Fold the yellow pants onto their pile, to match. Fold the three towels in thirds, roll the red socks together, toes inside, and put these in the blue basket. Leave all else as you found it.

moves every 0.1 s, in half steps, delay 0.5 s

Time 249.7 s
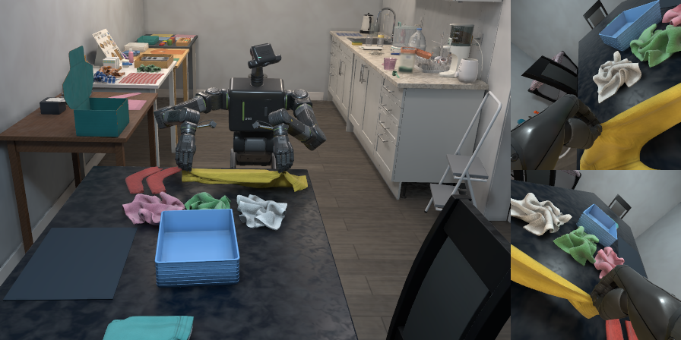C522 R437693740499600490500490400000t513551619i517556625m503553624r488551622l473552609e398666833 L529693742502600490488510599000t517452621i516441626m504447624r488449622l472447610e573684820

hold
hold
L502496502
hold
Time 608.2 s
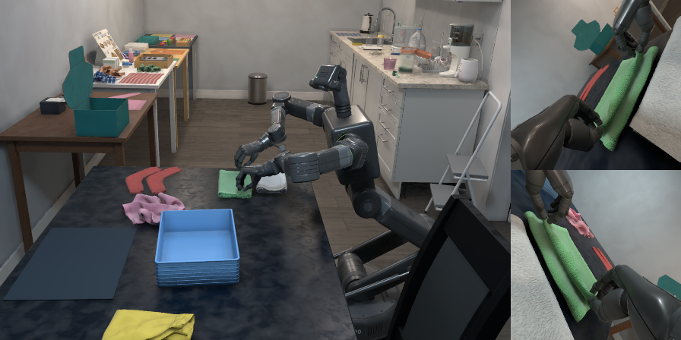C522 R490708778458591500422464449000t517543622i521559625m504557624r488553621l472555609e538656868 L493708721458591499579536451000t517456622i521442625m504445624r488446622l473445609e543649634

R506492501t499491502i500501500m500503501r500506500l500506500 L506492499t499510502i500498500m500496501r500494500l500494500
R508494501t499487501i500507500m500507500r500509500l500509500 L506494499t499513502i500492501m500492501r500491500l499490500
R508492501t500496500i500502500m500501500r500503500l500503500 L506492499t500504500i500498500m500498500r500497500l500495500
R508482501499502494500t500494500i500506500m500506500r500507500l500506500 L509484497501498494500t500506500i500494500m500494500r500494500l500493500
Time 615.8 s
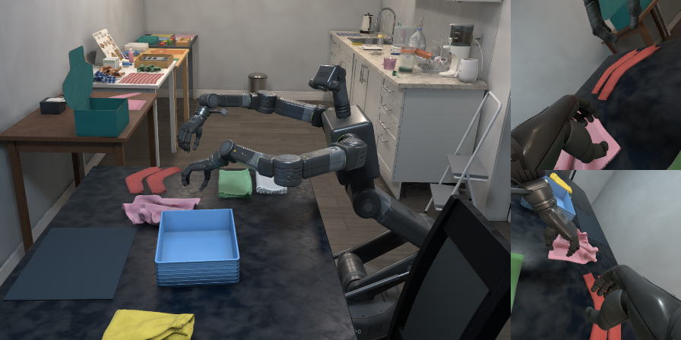C522 R436680760488599493445488418029t515525624i521569625m504569625r488569622l472571609e516644829 L444702712474596498593525473044t515482624i521424625m504423625r488425622l472422610e532657645

Lt500495499i500503499
Lt499500500i500501500
Lt500500501
L502496502t500501501
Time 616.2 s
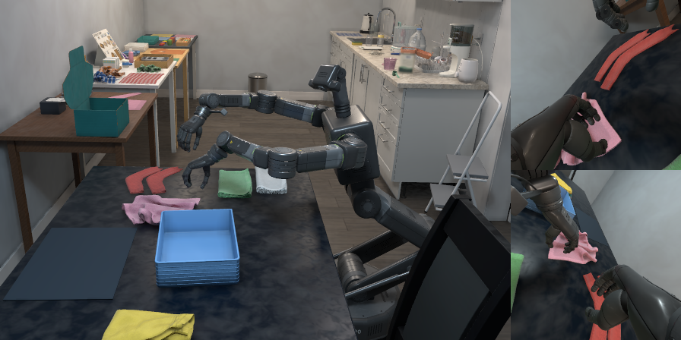C522 R436680760488599493445488418029t515525624i521569625m504569625r488569622l472571609e516644829 L445701711487598488598512487034t515478624i521430625m504430625r488430622l472426610e527652651

hold
L502496502
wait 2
L504512499501490496500
L505528497499480494500
L505538497497476491500e484508526
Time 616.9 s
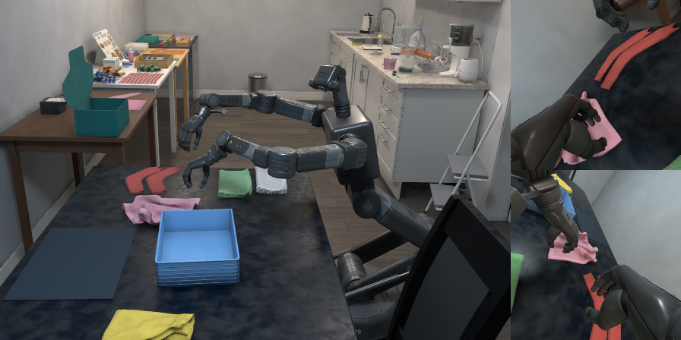C522 R436679760488599493445488418029t515525624i521569625m504569625r488569622l472571609e516644829 L445700711487598488598512487029t515476625i521432625m504431625r488431622l472428610e527652652

L503536496497476491500e486506524
L503528496
L504524499
L502520500500498500500
L502518500
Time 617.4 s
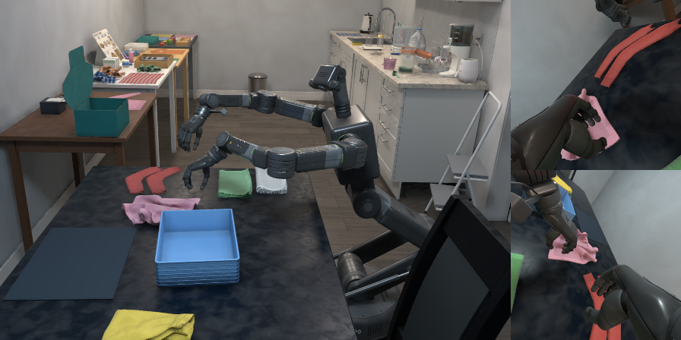C522 R436679760488599493445488418029t515525624i521569625m504569625r488569622l472571609e516644829 L446703710490599487599509493029t515476625i521432625m504431625r488431622l472428610e526653653

L502510500
hold
hold
hold
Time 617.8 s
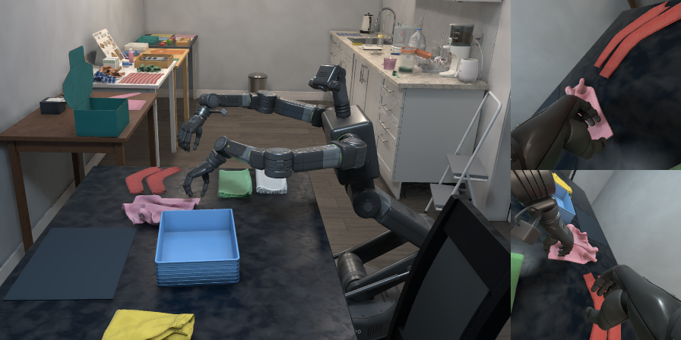C522 R436680760488599493445488418029t515525624i521569625m504569625r488569622l472571609e516644829 L446710710495599485600505504029t515476625i521432625m504431625r488431622l472428610e524655656

hold
L500500500
L500502500
L502504500
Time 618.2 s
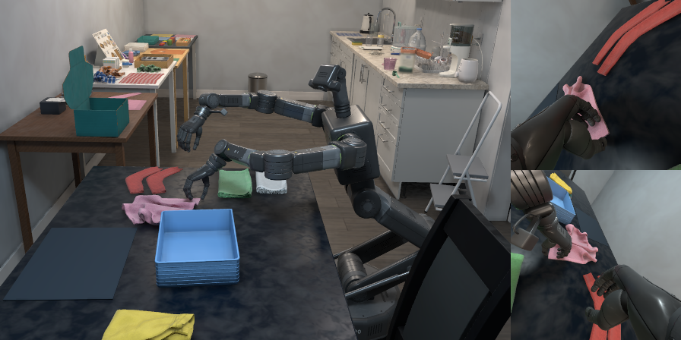C522 R436679760488599493445488418029t515525624i521569625m504569625r488569622l472571609e516644829 L446713710495599486600505505029t515476625i521432625m504431625r488431622l472428610e524656656

L502504500t500496499i500501500m500501500r500505500l500506500
L502504500t500492498i500504499m500502499r500506500l500507500
L502504500t500498500i500501500m500501500r500504500l500504500
Lt501493498i500504499m500502499r500503500l501503500
Lt501487497i500507499m500504499
Lt502481494i500510497m500506498
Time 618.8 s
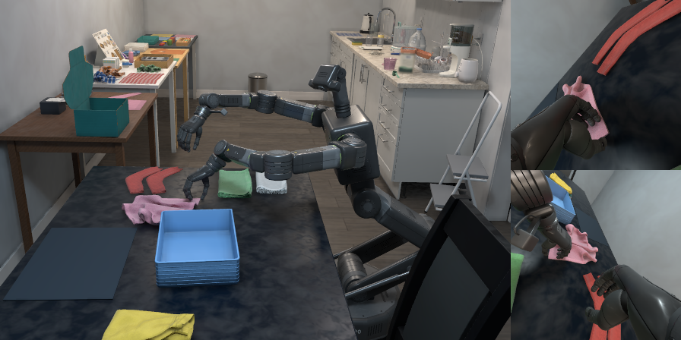C522 R436680760488599493445488418029t515525624i521569625m504569625r488569622l472571609e516644829 L446713709495599486600505505029t515476625i521432625m504431625r488431622l472428610e524657656

L502504498i500509498r500501500l500501500
Lt501490497i500508498m500504499r500503500l500503500
Lt500495499
Lm500502500r500503500
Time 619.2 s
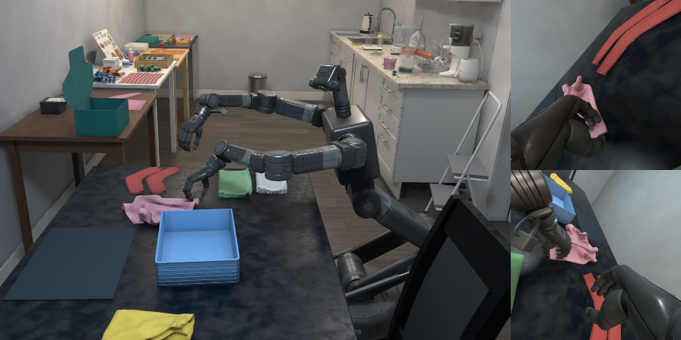C522 R436679760488599493445488418029t515525624i521569625m504569625r488569622l472571609e516644829 L446714709495599486600506505023t515470624i521433625m504433625r488436622l472434610e524657656

Lt500493497i499507498m500503500r500502500l500502500
L504504501i499508498r500502500l500502500
Lt501492497m500503500r500502500
Li500509498l500502500
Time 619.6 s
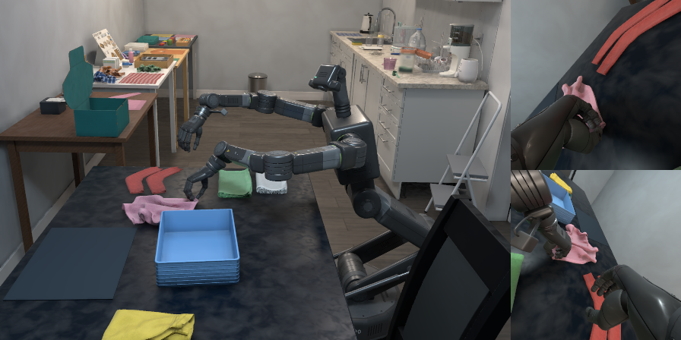C522 R436680760488599493445488418029t515525624i521569625m504569625r488569622l472571609e516644829 L446714709495599486600506505002t516456620i521440624m504438623r488438622l473436610e524657656

Lt501491497m500503500r500502500
Li500510497l500502500
Lt501490496m500503499r500502500
Lt501489496i499511497m500503499r500502500l500502500
hold
L504504501
Lt501488495i499512496m500503499r500501500l500502500
